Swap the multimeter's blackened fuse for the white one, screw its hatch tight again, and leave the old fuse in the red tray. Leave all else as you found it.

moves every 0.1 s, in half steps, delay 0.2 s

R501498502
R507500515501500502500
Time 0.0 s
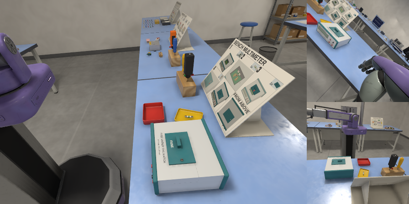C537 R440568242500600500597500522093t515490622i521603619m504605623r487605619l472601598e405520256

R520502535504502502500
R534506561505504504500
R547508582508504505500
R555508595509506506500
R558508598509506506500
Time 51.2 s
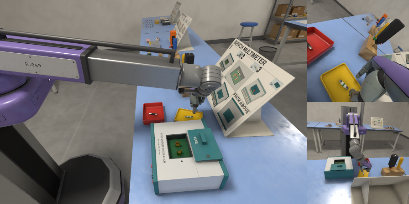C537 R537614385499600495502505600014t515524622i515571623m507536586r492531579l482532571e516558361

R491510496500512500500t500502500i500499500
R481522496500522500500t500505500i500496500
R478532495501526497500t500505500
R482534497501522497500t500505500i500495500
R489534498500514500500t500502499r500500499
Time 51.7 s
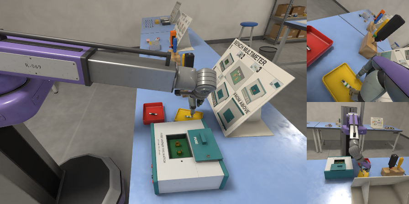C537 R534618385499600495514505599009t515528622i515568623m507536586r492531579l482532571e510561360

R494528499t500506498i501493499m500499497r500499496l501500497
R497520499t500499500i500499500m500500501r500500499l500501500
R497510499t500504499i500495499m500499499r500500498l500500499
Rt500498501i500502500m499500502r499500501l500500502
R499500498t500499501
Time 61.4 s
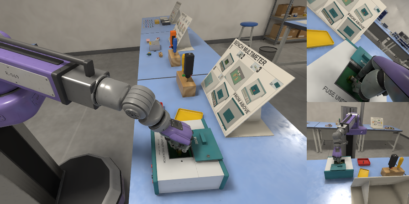C537 R512608330495600499600505505000t515541621i516560622m507532570r492529564l483531557e464552334

R499502498
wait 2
Rt501510496i502489497r500500499
Rt500504499i500496499l501500500
Rt500499500i500501500r499500500l499500500
Rr499500500l500500501
Rt500499500i500501500r499500500l501500500
R500500500t500499500r501500500l501500500
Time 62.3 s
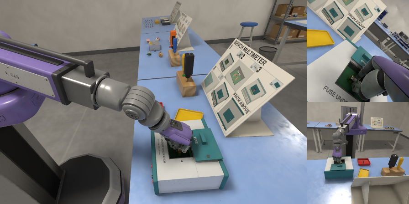C537 R512608330495600499600505505000t515540622i516562622m507532570r492529564l482531557e464552334

Rt500497500i499503501
Rt500491500i499506501m500500504r500500503l500500502
Rt500488500i499508501m500501507r500499505l500500508
Rm500503512r499502509l500500506
Ri500502500l500501508
Rt500495501r499501504
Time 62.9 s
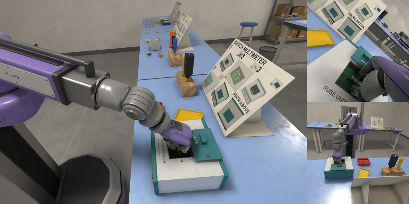C537 R512609330495600499600505505006t515530621i515570623m507533577r492528570l482531562e464552334

Rt499494501i500499500m500501503r500501503l500501506
Rt499493501m500501503r500501503
Rr500501503l500501504
Rt499492501m499501503
R497498499
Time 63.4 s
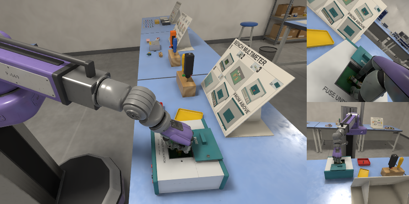C537 R513608330495600499600505505008t515530621i515569623m507536585r491531578l482532570e464552334

R496492500t499491502
R496484500m500500501
R497476499t500491501
R500476500
R502482499
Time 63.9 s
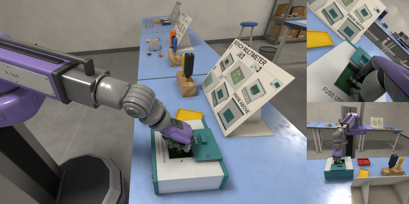C537 R513606330495600499600505505013t515525622i515569623m506536587r491531578l482532570e464550334

Rt500501500
Rt500505500
Rt500506500
hold
Rt500503500i501494500
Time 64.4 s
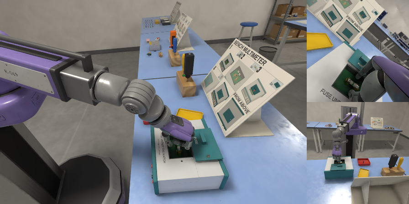C537 R513604330495600499600505505014t515524622i515569623m506536587r491531578l482532570e464548334

Rt500505499i501493499
Rt500505499
Rt500505500i500497500
Rt500504500i500501500
Rt500503500
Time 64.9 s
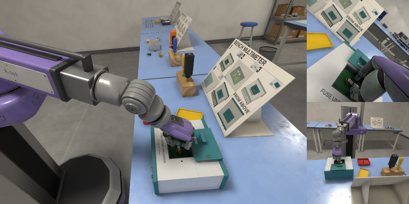C537 R513604330495600499600505505004t515530622i516562622m506536587r491531578l482532570e464548334

Rt500504500i500498500
Rt500504500i500496499
Rt500504500i501495499
Rt500504500
Rt500504500i500504501
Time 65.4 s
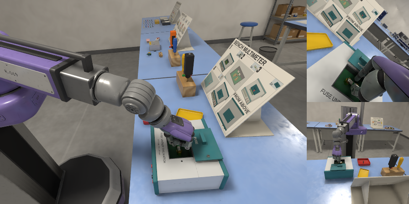C537 R513604330495600499600505505000t515536622i516559622m506536587r491531578l482532570e464548334

Rt500504500
Rt500504500i499503501
Rt500504500i500497499
Rt499505500
hold
Ri499504501
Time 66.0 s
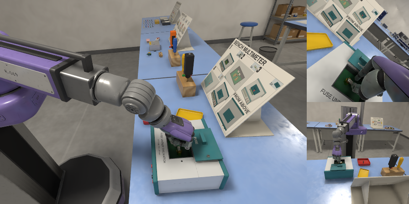C537 R513604330495600499600505505000t516540623i516561622m506537587r491531578l482532570e464548334

Ri499506501
Ri499504501
Ri500501500
hold
Ri500499500
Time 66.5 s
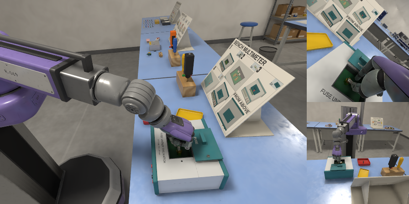C537 R513604330495600499600505505000t516541623i516564622m506537588r491531578l482532570e464548334

Ri500501500
hold
Ri500498500
Ri500496499
Ri501495499
hold
Ri499503501
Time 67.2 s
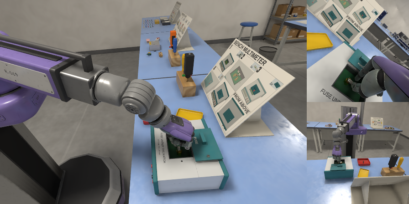C537 R513604330495600499600505505000t516541623i516560622m506537588r491531578l482532570e464548334

Ri499504501
hold
Ri500498500
Ri501496499
Ri501495499
hold
Ri499504501
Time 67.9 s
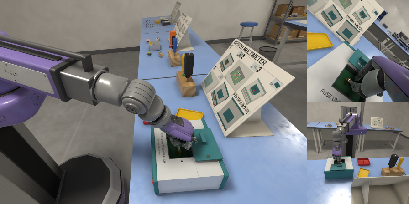C537 R513604330495600499600505505000t516541623i516559622m506537588r491531578l482532570e464548334

hold
Ri499503501
Ri500498500
Ri501496499
Ri501495499
hold
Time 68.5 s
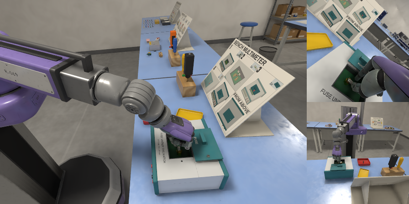C537 R513604330495600499600505505000t516541623i516562622m506537588r491531578l482532570e464548334

Ri499504501
Ri499504501
Ri500501500
Ri501496499
Ri500497500
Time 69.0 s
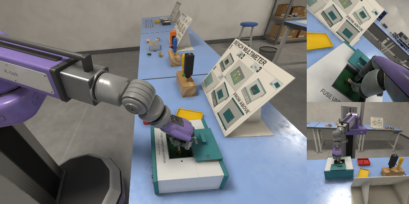C537 R513604330495600499600505505000t516541623i516560622m506537588r491531578l482532570e464548334

Ri499504501
Ri499505501
Ri500501500
Ri501496499
Ri500496499
Ri499503501
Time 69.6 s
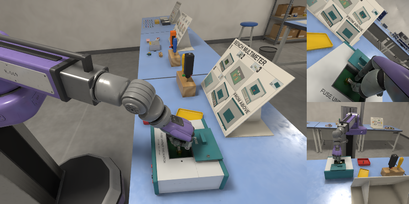C537 R513604330495600499600505505000t516541623i516561622m506537588r491531578l482532570e464548334

R498500501i499505501
hold
R500500500i500498500
R499500498i501496499
R499502498i501495499
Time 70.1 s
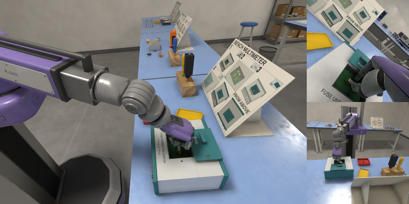C537 R513604330495600499600505505000t516541623i516563622m506537588r491531578l482532570e464548334

hold
R500502500i499504501
R500504500
R498504501i499503501
R498502501t499503499i500498500
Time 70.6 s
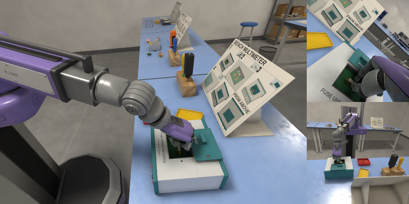C537 R513605330495600499600505505000t516541623i516563622m506537588r491531578l482532570e464549334

Ri501496499
Ri501495499
hold
Ri499504501
R500500500i499504501
R500506500t500503499i499500500
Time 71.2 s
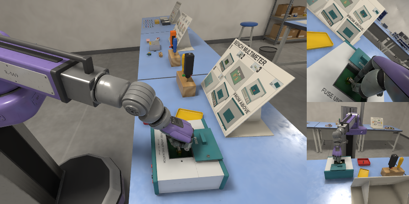C537 R513605330495600499600505505000t515540623i517558621m506537588r491531578l482532570e464550334

R500512500i501496499
R500514500
R500512500t500504498i500501500
Rt501518492i502487496m500498497r500500498l501500499
R499508498t504531484i505474490m500498496r500499496l501499496
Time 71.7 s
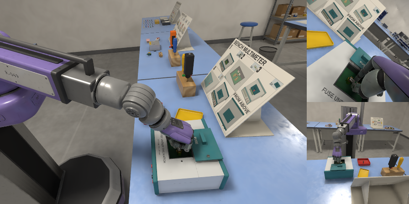C537 R513607330495600499600505505000t515539624i516559622m506537587r491531578l482532570e464551334

R500508500t506538477i507466483m501498496l502499496
R500510500t505537478i507467484m501498496r500499496l502499496
R500512500t505536478m501498496r500499496l502500496
Rm500498496r500499496l501499496
Ri506468485m500498496r500499496l501499496
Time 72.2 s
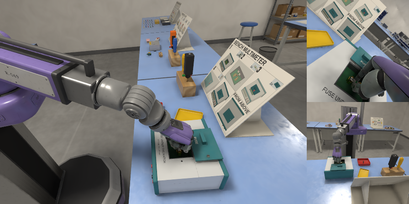C537 R513608330496600499600504505000t515540623i516558621m506536585r492530574l483531565e464552334

Rt505536479m500498496r500499496l500499496
R500506500
Rm500498496r500499496l500500498
Rm500498496r500499496l500501498
Rt502519491i503483494m500499498r500500499l500500499
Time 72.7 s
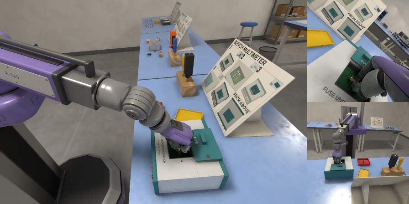C537 R513608330496600499600505504000t516540623i517558622m506535583r492528567l483530558e464552334

Rt500499500i499500500m500500501r500501502l500500501
R500504500i500501500
hold
Rt500500499i500501500
hold
R498490501t500496500i499504501l500500501
R500474500t500490499i499507501m500501502r500501504l500501506
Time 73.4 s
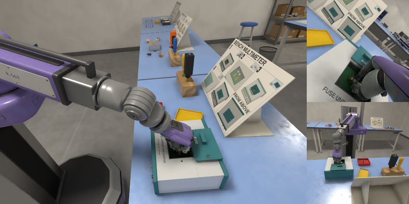C537 R513609330495600499600505505000t516537623i516561622m506535584r492529570l483530559e464553334

R499458498t500488499i499510501r500501506l499501507
R499448498t499489499i499509500m500501502r500501503l499502508
R512442500501500497500t500494500m500500502r499501503
R534436502502500496500t500498500i500501500r499501503
R559448503501502494500l500501502
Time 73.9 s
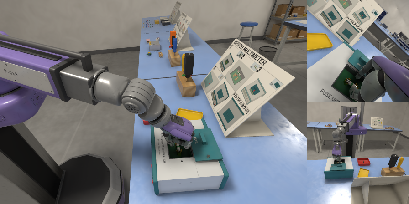C537 R513600330495600499600505505014t515525622i515571623m506536586r492530575l482531567e465544334

R578472503
R575492502500500496500l500500502
R556498502
R532498501501500497500
R517498501
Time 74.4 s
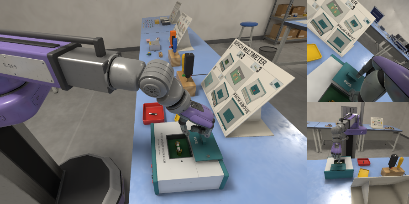C537 R529592331499600500600501504014t515524622i515571623m506536587r491531578l482532569e479540333

R507498500
hold
hold
R497512499499502498500t500501500i500497500
R498526501t500504500i500494499
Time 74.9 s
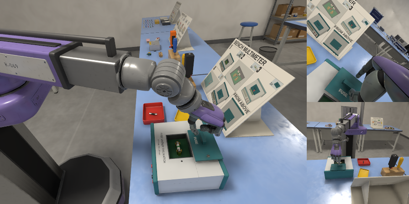C537 R533592331499600500600501504014t515524622i515571623m506536587r491531578l481532570e481540333

R498532501501502497500i500494499
R498530501t500504500i500495499
R497522499500502500500t500504500i500500501
R497512499
R498506501t500504500i500501500
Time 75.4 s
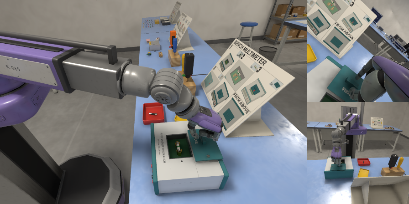C537 R532599331500600500600500502006t515529622i515565622m506536587r491531578l481532570e480546334

R498504501t499504500i500497499
hold
Rt500504500i500501500
Rt500504500
hold
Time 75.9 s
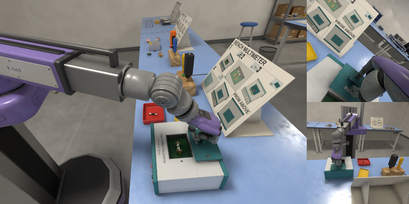C537 R532600331500600500600500502001t515534622i516563622m506536587r491531578l481532570e480547334

Rt500503500
Rt500504500
Ri499506501
Rt500504500
Rt500504500
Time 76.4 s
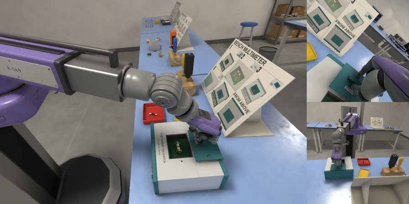C537 R532600331500600500600500502000t515539622i515567623m506536587r491531578l481532570e480547334

Rt500504500i500501500
Rt500501499i501495500
Rt500505497i501491499m500499497r500499497l501500499
Rm500498496r501499496l501500497
Rm500498496l502499496
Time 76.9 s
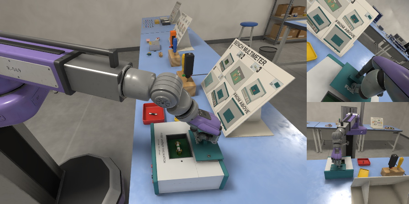C537 R532600331500600500600500502000t515540622i516567623m506537587r491531578l482532570e480547334

Rt501509497i501492499m500498496r500499496l501499497
Rt501516494i502485497m501498496r500499496l501499496
Rt502517493i503483496m501498496r500499496
Rt502519492i503483496m501498496r500499496l501500496
Rm500498496r500499496l501500496
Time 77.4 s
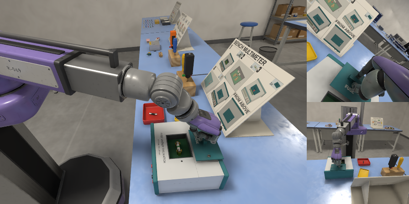C537 R532600331500600500600500502000t516541622i516563622m506535584r492529572l483531564e480547334

Rt502520491m500498496r500499496l501500496
R497490499m500498496r500499496l501500497
R490482499m500498496r500500496l500500497
R473482498499498503500
R454486498
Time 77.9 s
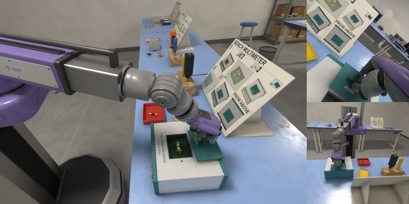C537 R532599331500600500600500502000t516541622i517562622m506535582r492528567l483531558e480545334

R438490496498498504500i501485496m501499496r500500497
R431494496
R435498498498498504500
R445502499t502519492m500499496
R465506496
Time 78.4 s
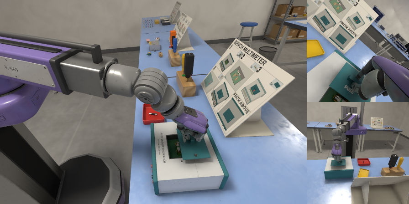C537 R519597331498600499600502503000t516541622i516562622m507534579r492528564l483531556e467543334

R482508497m500499496
R493510500501500502500t502520491m500499496
R496510500
Rm500499496
R500502500m500499496
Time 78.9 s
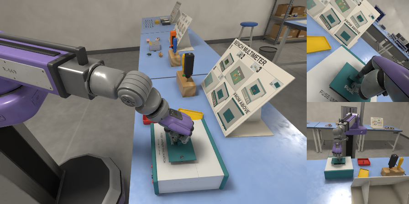C537 R512599330497600499600503504000t516541622i516562622m507533575r492528564l483531556e463545334

R500500500
hold
hold
R500498500499500503500
R500498500499500506500
R500500500499500506500
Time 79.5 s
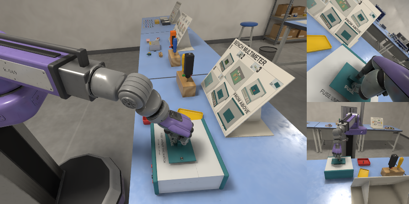C537 R512600330496600499600504504000t516541622i516562622m507532571r492528564l483531556e463545334

R500502500
R500504500
R500504500
R500506500
R497508499
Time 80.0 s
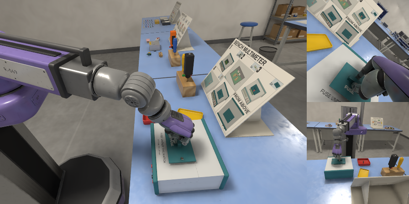C537 R512601330493600498600507504000t515541622i516562622m507532571r492528564l483531556e464545334

R497506499
hold
hold
Rt501511495i501492498
R500498500t500501500i500499500r500500499
R500496500t500499500i500501500r500500499
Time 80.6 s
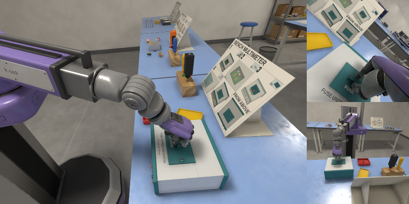C537 R512602330493600498600507504000t515541622i516563622m507532571r492528564l483531556e464546334

Rr499500500
Rt500499500r499500500
R500496500t500499500i500501500r500500499
R500480500t500496499i499504500r501500500
R498464501502500499500t500487499i499508500m500501508r500500504l500500506
R501454509511498495500t500486500i499510501m500501507r499502509l500500505
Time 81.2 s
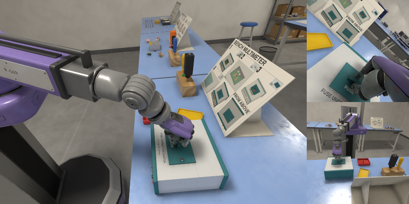C537 R512601330493600498600507504000t515538622i516565623m507532571r492528564l483531556e464545334

R506454525523498492500t500486500i500510500m500500509l500501509
R516464556530500491500t500488500i500510500m500503509r500501504l500501505
R524478587528500492500t500488500i500510500r500501503l500501504
R529486602523500492500t500488500i500511499r500501503l500501502
R531490606519500493500t500488500i500511498m499501503l500501502
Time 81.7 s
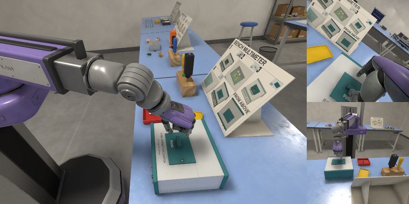C537 R515591339498599513600501505021t515520622i515579623m507534583r492530573l482531565e465540336

R531494608519500493500t500488500i500511498r500501503l500501502
R531496608522500493500t500489500i501511498l500501505
R530496607523498492500t500489500i501510497l500500504
R530496604525498491500t500489500i501509497
R531498606525500491500t500490500
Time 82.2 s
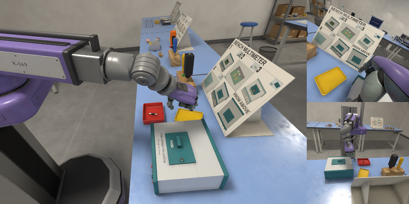C537 R523589366504595530600495505049t515502622i515596621m506536587r492531578l482532569e469542352

R531498606525500491500t500493500i500503499
R531496608525500491500
R530496607527500490500
R530498607527500490500
R530498604527500490500
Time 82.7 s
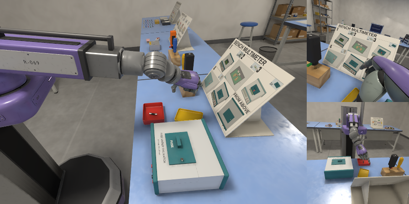C537 R531588394510587549599487504064t515490622i516603619m506536587r492531578l482532570e475548367

R527498599525500491500
R526498590522500493500
R521498570517500494500
R514498548513500494500
R507498529
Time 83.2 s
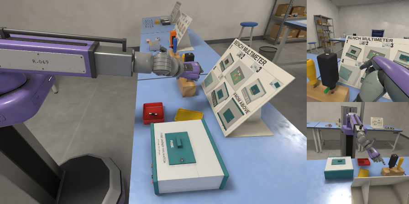C537 R539587420515574566598480501064t515490622i516603619m506536587r492531578l482532570e480554382

R504498514
R500498504502500499500
hold
hold
hold
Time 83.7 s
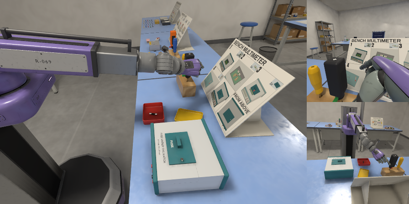C537 R540587425516571569598478500064t515490622i516603619m506536587r492531578l482532570e481555385

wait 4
Rm500501501
Ri501500500m500506511r499501503l500501502
Ri503500500m498526528r498507523l498505514
Ri505500500m498548534r495534541l494523530
Rm499553524r496565537l490552531
Rm500541510r498558521l491558516
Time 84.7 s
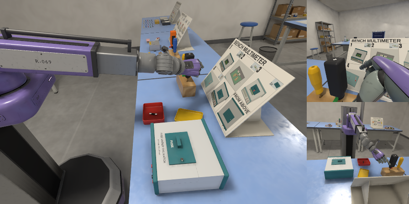C537 R540587425516571569597478500071t515490622i518603619m505550607r490534592l481534579e481556385

Rm500523500r501537503l493547499
Rm500514499r501516497l499524493
Rr500510497
R498506508501500502500t500503500i500497501m500495500r500503498l502498501
R499522524502500503500t500507500i500494502m500494500r500497499l501497502
